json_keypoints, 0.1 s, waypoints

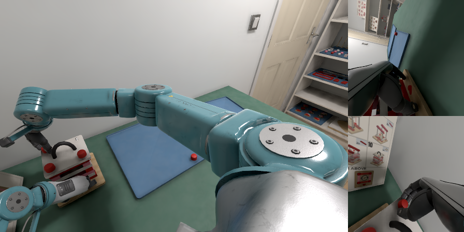R 675 -176 145, -1 0 -100, 100 -2 -1, 24, tips 14 28 124, 24 67 125, 6 66 125. L 540 -167 23, 46 -22 -86, 40 92 -2, 46, tips 10 -5 123, 13 -89 125, 6 -43 73. Base. Head -59 37. Camera 118 -74 560, 41 -68 -60, -86 -52 0
{"right": {"points": [676.0, -175.9, 264.6, 653.3, -176.0, 144.7, 697.3, -177.0, 144.5], "thumb": [13.8, 27.5, 124.4], "index": [23.8, 67.0, 124.9], "middle": [5.6, 66.1, 124.5]}, "left": {"points": [484.6, -141.1, 126.2, 553.5, -136.8, 22.5, 527.0, -197.7, 23.7], "thumb": [10.0, -4.7, 123.5], "index": [12.6, -89.0, 125.3], "middle": [6.4, -43.3, 72.9]}, "base": [0.0, 0.0, 0.000], "head": [-1.028, 0.649]}

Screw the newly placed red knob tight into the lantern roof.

{"right": {"points": [677.9, -179.1, 264.0, 658.4, -190.7, 144.1, 696.1, -166.4, 144.0], "thumb": [13.5, 27.1, 124.4], "index": [23.8, 66.0, 124.0], "middle": [5.6, 66.0, 124.6]}, "left": {"points": [484.3, -139.8, 118.1, 551.9, -134.4, 13.8, 525.7, -194.5, 14.3], "thumb": [15.5, -6.1, 124.2], "index": [15.4, -87.5, 125.6], "middle": [6.4, -43.4, 72.4]}, "base": [0.0, 0.1, 0.000], "head": [-1.025, 0.649]}
